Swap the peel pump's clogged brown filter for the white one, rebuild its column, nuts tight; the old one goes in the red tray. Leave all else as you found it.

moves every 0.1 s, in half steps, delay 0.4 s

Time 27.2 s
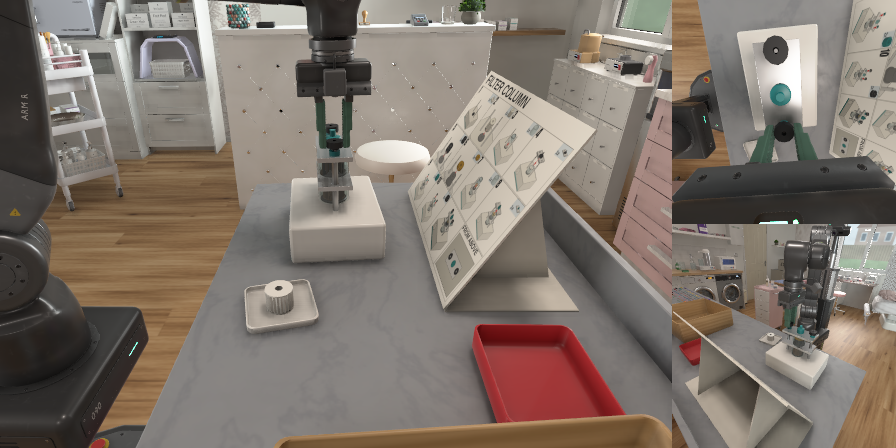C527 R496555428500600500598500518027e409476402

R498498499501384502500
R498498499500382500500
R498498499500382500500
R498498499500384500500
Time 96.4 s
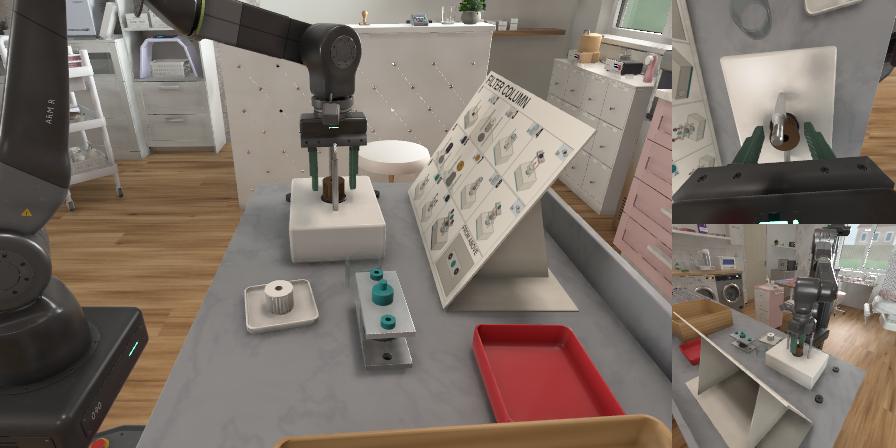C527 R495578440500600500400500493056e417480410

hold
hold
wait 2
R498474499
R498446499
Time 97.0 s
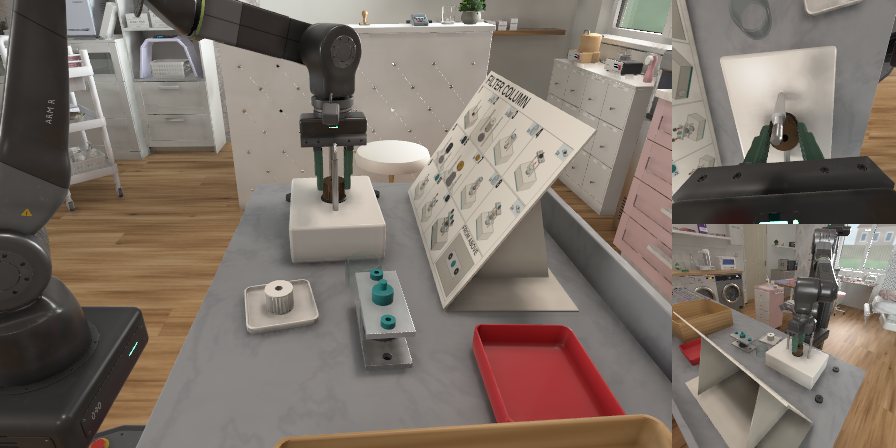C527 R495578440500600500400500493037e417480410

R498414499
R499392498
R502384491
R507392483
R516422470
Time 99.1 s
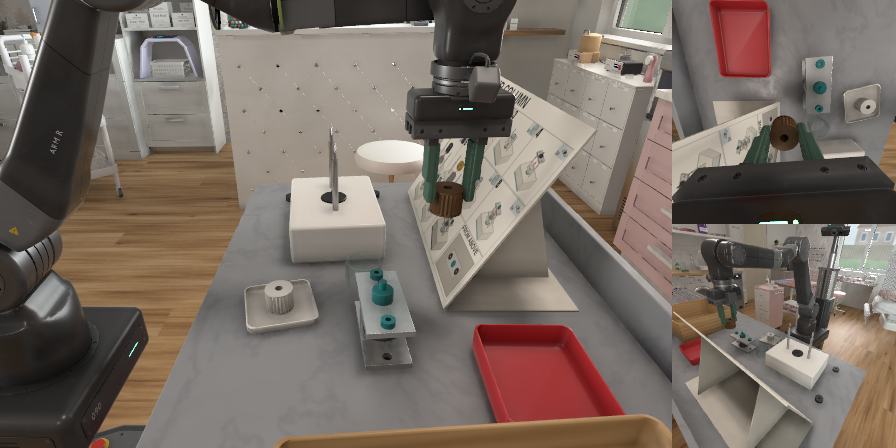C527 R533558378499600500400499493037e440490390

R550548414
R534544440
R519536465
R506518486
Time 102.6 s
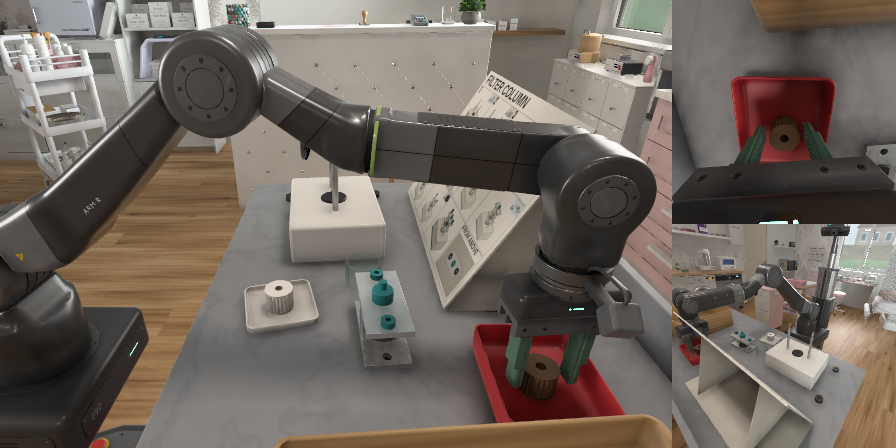C527 R554596344500600500400500493052e467518373

R447410526500500500504
R425412537
R413422543
R405434547
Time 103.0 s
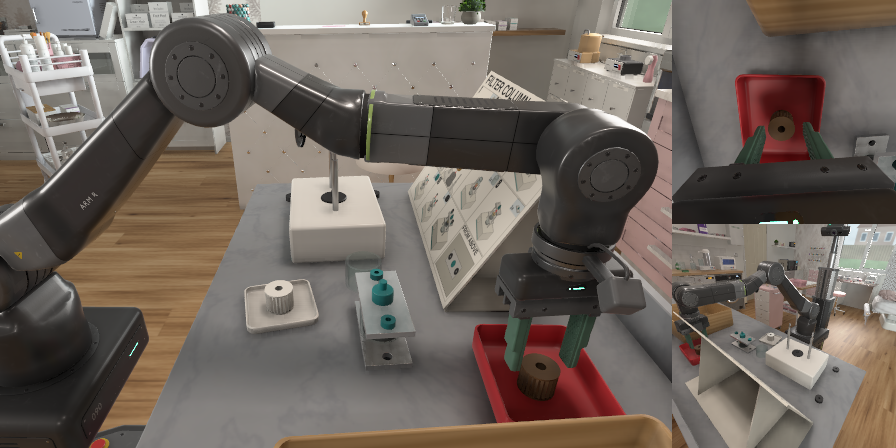C527 R552588345500600500400500493052e466515373

R398448551
R393464553
R391480553
R391504553
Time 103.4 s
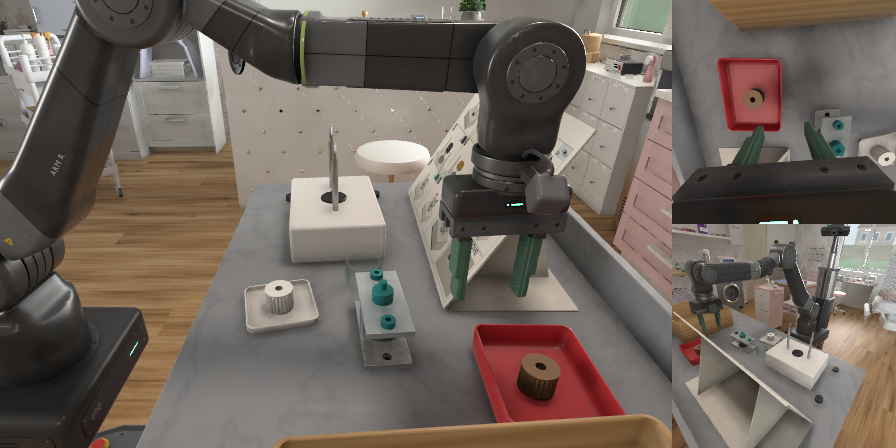C527 R535570353501600500400500493056e450497378

R391524553
R395540552
R400550551
R405556547
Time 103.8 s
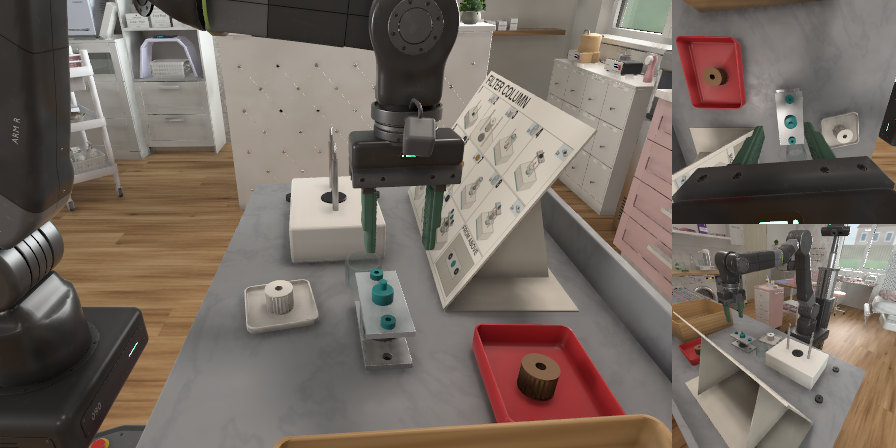C527 R512564365501600499400501493056e427482384

R411556543
R431546533
R454532522
R476516509
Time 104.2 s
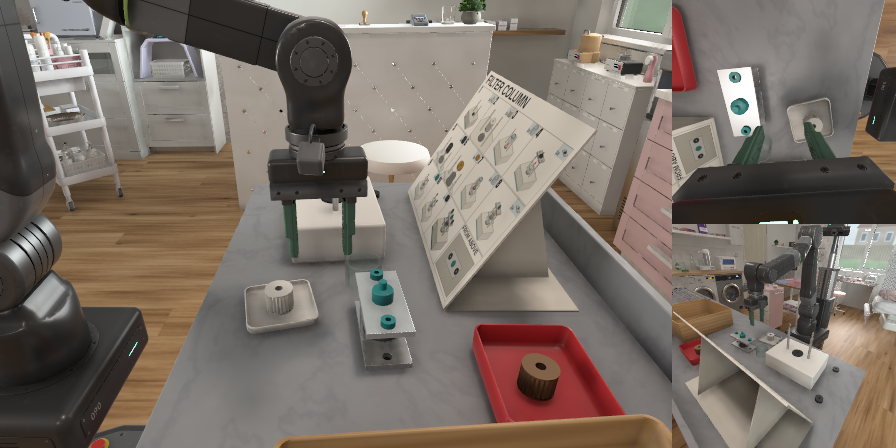C527 R487576378500600499400500493056e405474388

hold
hold
hold
R500500500
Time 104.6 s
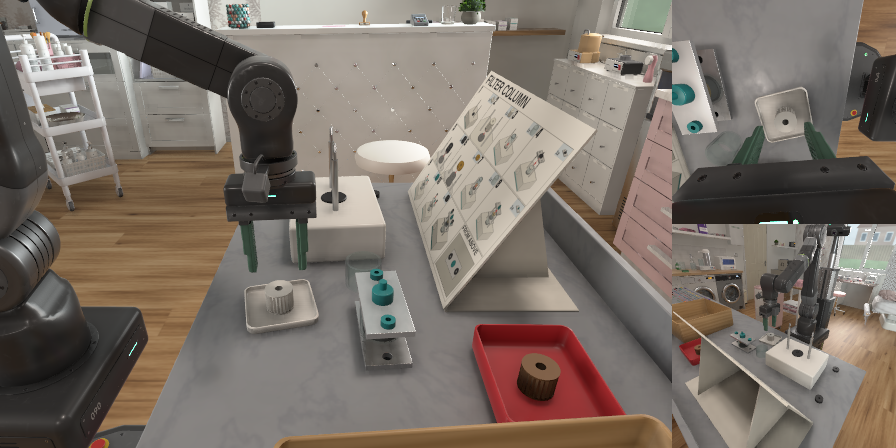C527 R476583383500600499400500493056e400473388

hold
R500500500
hold
R500500500
hold
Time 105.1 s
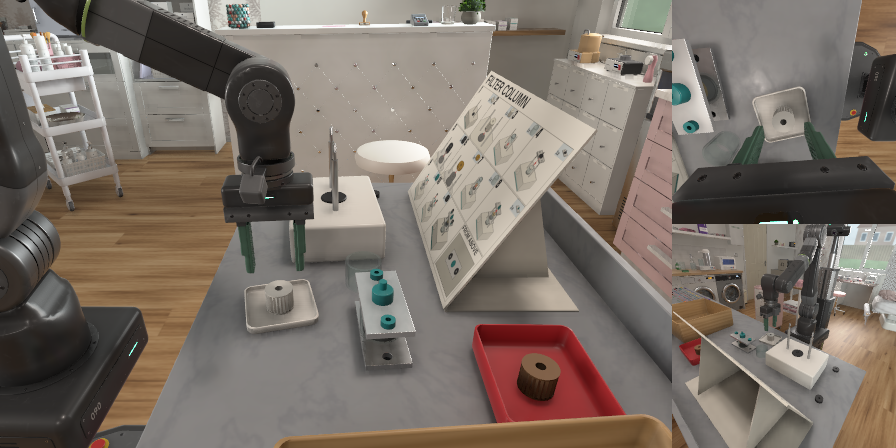C527 R475583383500600500400500493056e399473388

hold
R499514498
R499528498
R500540500
R500544500
R500540500
R500530500
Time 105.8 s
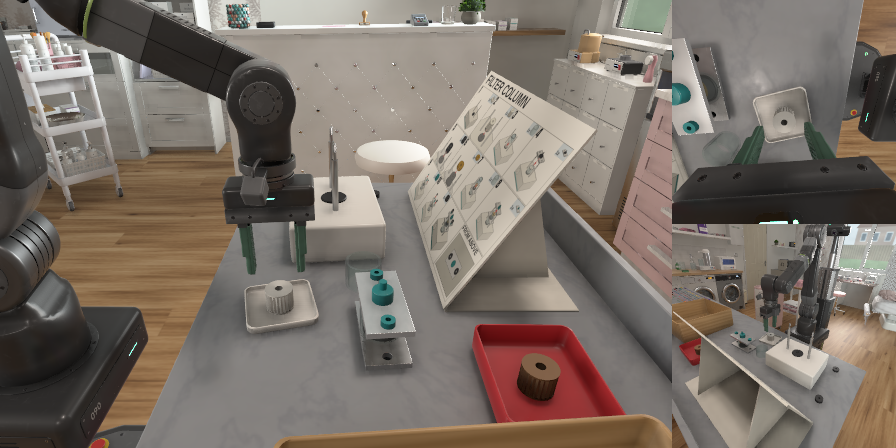C527 R476585383500600500400500493056e400473389

R498516501
hold
hold
R500498500502500499472
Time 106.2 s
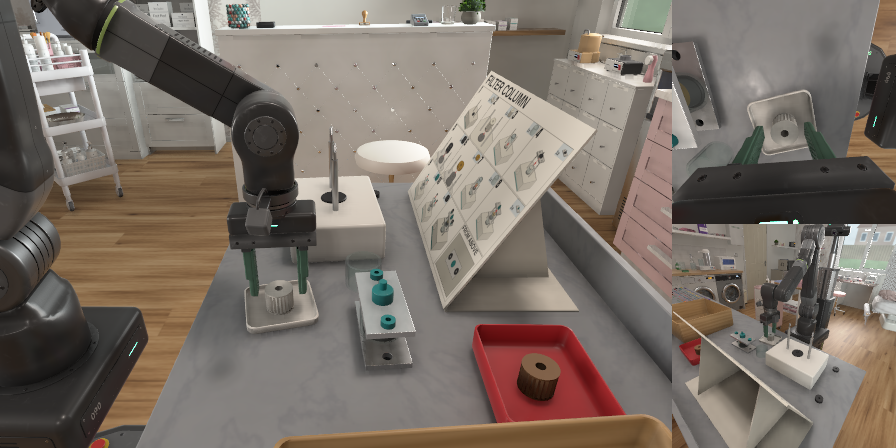C527 R476594383500600500400500493056e407474389

hold
R499498498500500500500
hold
R498500501
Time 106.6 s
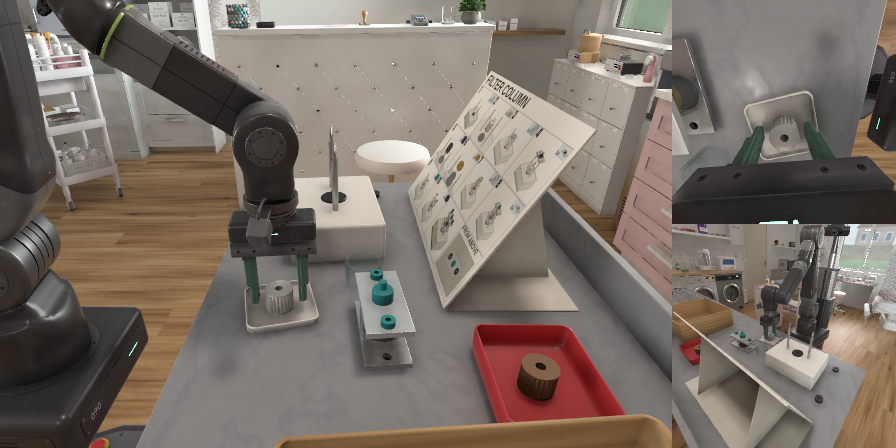C527 R476596383500600500400500493056e408475390

hold
hold
hold
R498478501
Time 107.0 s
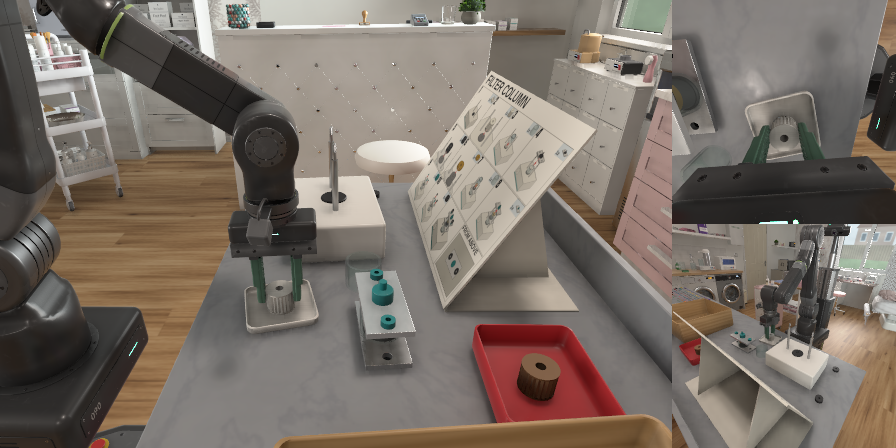C527 R476596382500600500400500493038e408475389

R501450502
R503420510
R506400519
R509392531
R513394544
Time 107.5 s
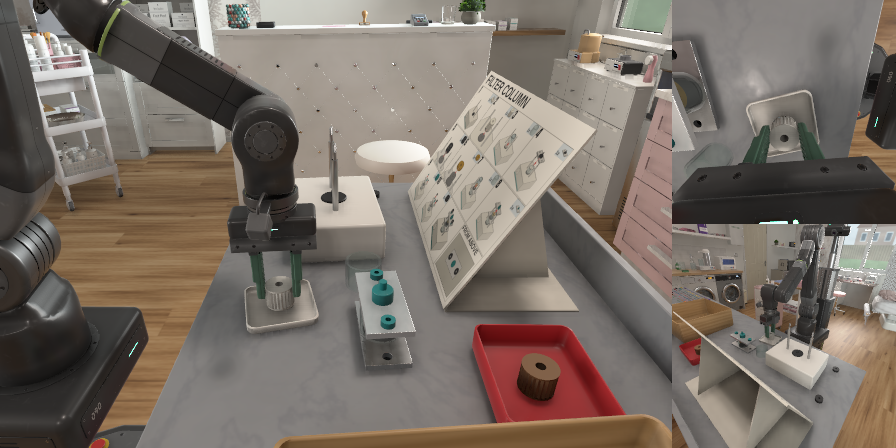C527 R476591383500600500400500493038e404474389

R519402557
R523410568
R528420579
R531430589
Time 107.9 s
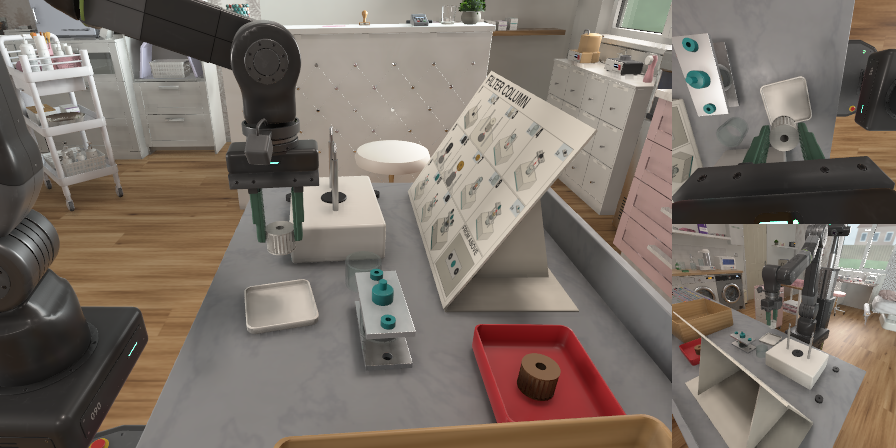C527 R478568389500600500400500493038e394472389

R533444597
R535456602
R535472604
R532486599
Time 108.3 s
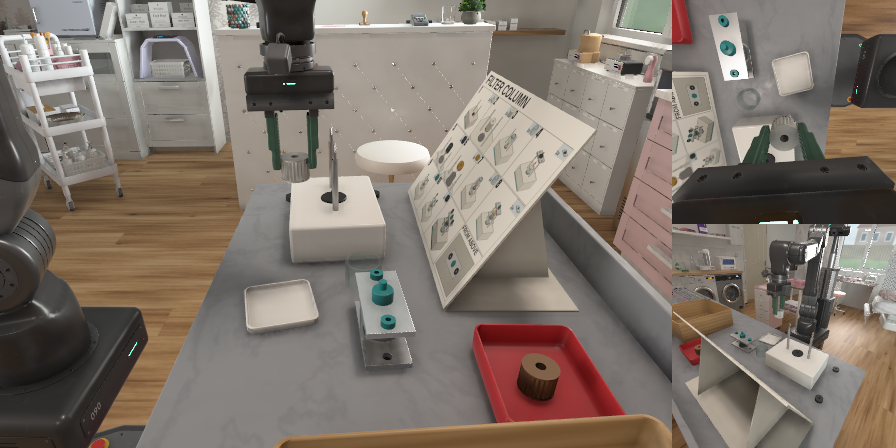C527 R483551404500600500400500493038e393472390

R525502578
R519518557
R513550538
R507582525
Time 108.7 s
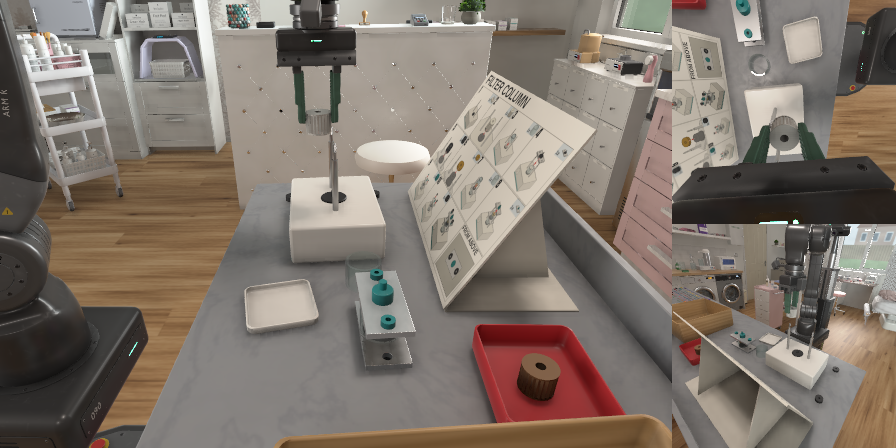C527 R491543427500600500400500493038e402474397

R504600513
R499600504
R498580499
R497552497
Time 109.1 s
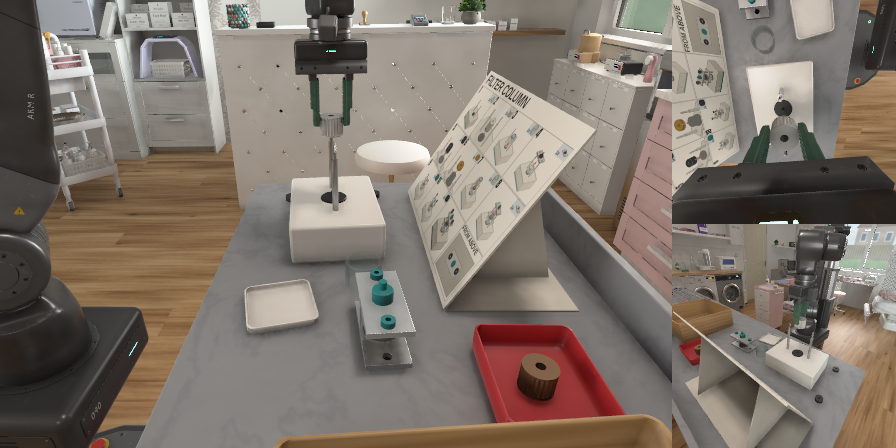C527 R495551439500600500400500493038e410477405

R497526497
hold
hold
hold
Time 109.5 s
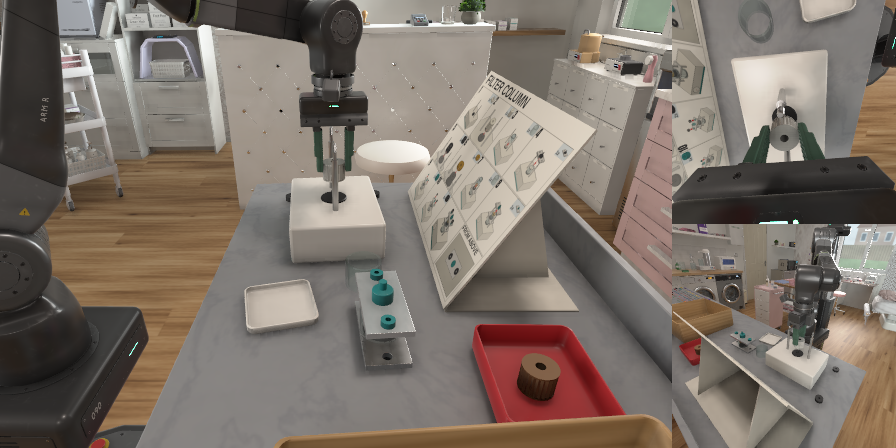C527 R495572440500600500400500493038e415479408

hold
hold
hold
R497496497
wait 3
R499502498
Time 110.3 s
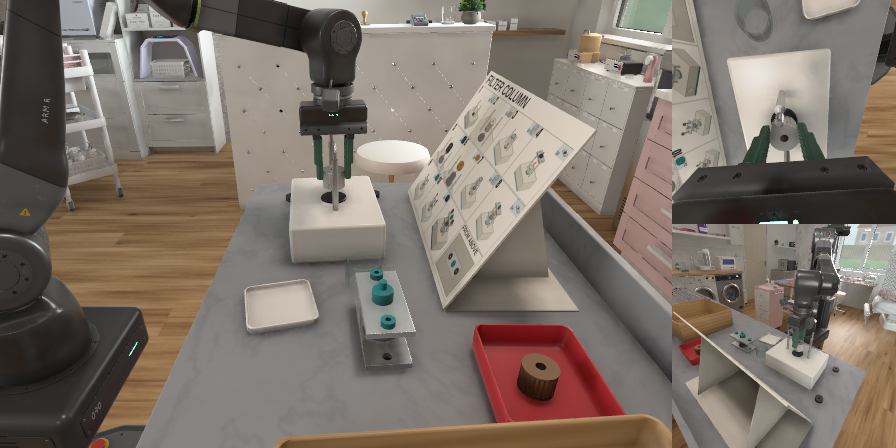C527 R495573440500600500400500493038e415480408

R499506498
R499510498
R498510499
R498510499
R498510499
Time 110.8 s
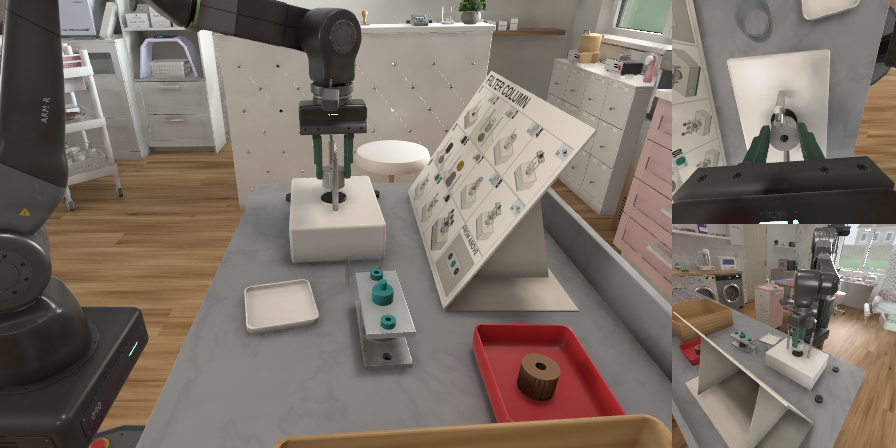C527 R495573440500600500400500493038e415480408

R499510498
R499508498
R498508499
R498506499
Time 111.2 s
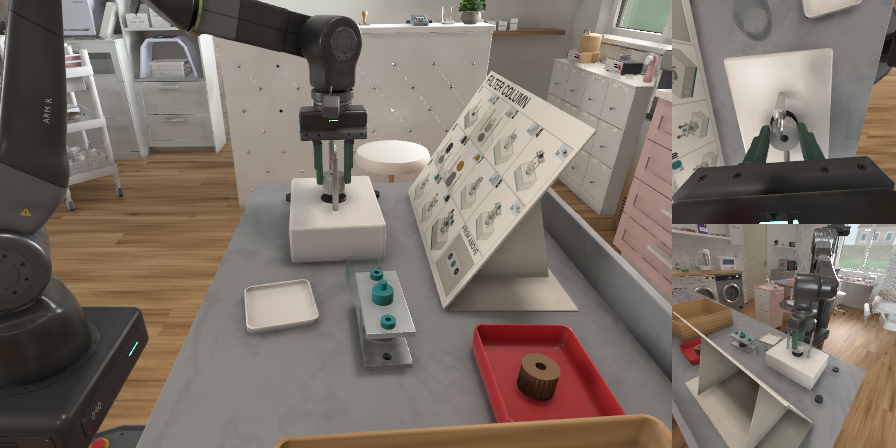C527 R495575440500600500400500493038e416480409

hold
hold
hold
R498500499500500500518
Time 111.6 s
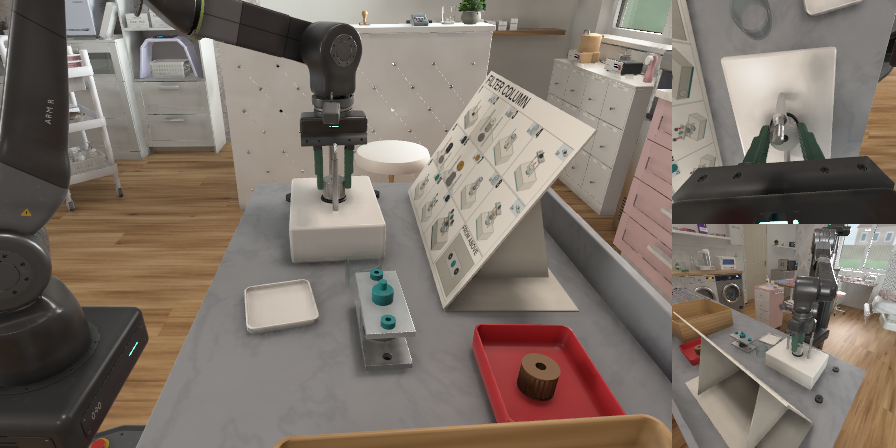C527 R495578440500600500400500493038e417480409

hold
hold
hold
hold
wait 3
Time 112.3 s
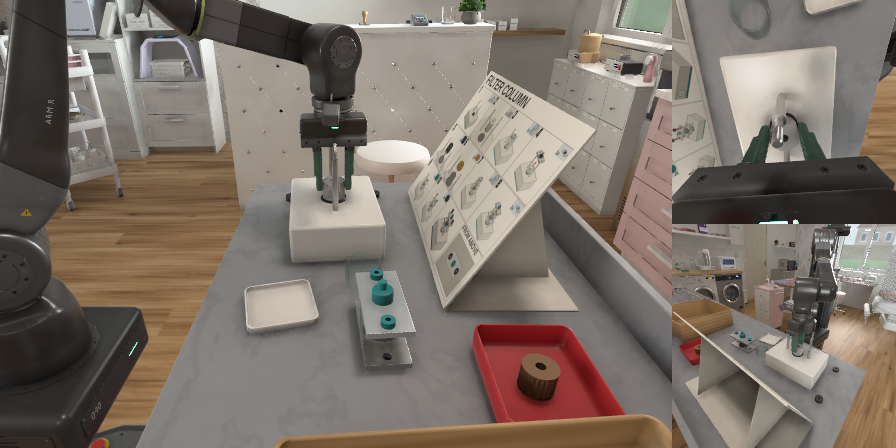C527 R495578440500600500400500493051e417480409

R499476498
R499448498
R498418499
R498398499
R500400492
R504416478
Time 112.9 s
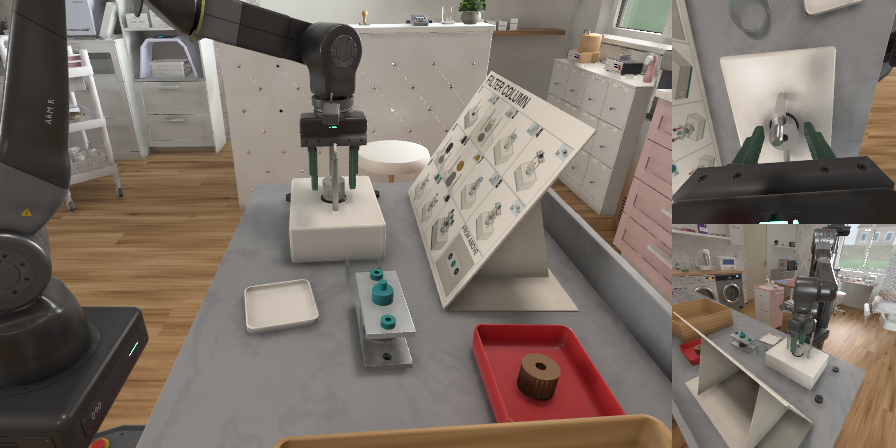C527 R495576440500600500400500493056e416480409

R513438452
R519458425500500500516
R525482403
R528504390
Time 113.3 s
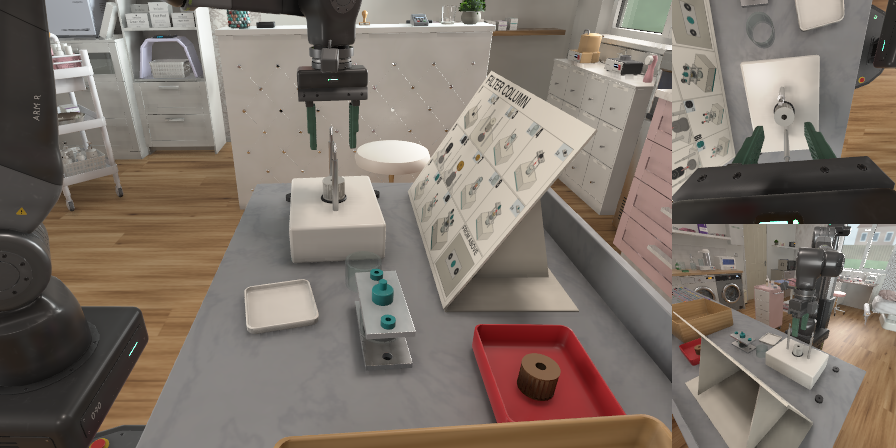C527 R495556439500600500400500493056e411478406

R528528391
R525550401
R520576421
R514596442
